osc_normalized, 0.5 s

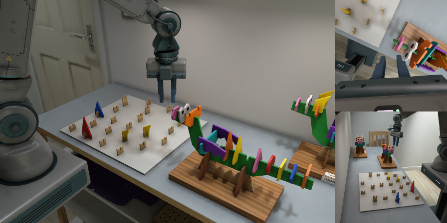R 397 -258 266, 0 0 -100, 48 -88 0, 24. Base. Camera -261 -702 653, 73 49 -48, 55 -83 -2

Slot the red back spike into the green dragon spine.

[-0.055, 0.707, -0.228, -0.009, 0.001, 0.477, 0.56, 0.000, 0.000, 0.000]
